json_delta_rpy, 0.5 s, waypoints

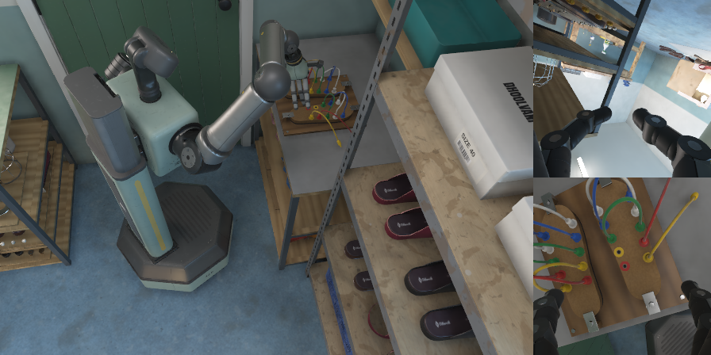R 578 -180 945, 32 -17 -93, -72 -69 -12, 126, tips 0 -73 145, 23 102 129, 0 71 147, -23 102 129. L -82 306 407, -99 -9 -7, 11 -95 -30, 21, tips 0 20 145, 23 -101 130, 0 -19 147, -23 -102 129. Base. Camera -307 -932 2089, 37 39 -84, 76 -64 4

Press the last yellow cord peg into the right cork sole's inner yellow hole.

{"right": {"position": {"x": 0.5, "y": -37.4, "z": 7.2}, "rotation": {"roll": 12.6, "pitch": -2.1, "yaw": -34.2}, "grip": 0.74, "thumb": {"thumb_x": 0.0, "thumb_y": 16.1, "thumb_z": 0.1}, "index": {"index_x": 0.0, "index_y": -0.4, "index_z": 0.3}, "middle": {"middle_x": 0.0, "middle_y": -19.7, "middle_z": 0.0}, "ring": {"ring_x": 0.0, "ring_y": 0.6, "ring_z": -0.4}}, "left": {"position": {"x": 0.0, "y": -0.3, "z": 0.2}, "rotation": {"roll": 0.0, "pitch": 0.1, "yaw": 0.0}, "thumb": {"thumb_x": 0.0, "thumb_y": -0.5, "thumb_z": 0.1}, "index": {"index_x": 0.0, "index_y": -1.8, "index_z": -1.1}, "middle": {"middle_x": 0.0, "middle_y": 0.6, "middle_z": 0.1}, "ring": {"ring_x": 0.0, "ring_y": 0.4, "ring_z": 0.2}}}
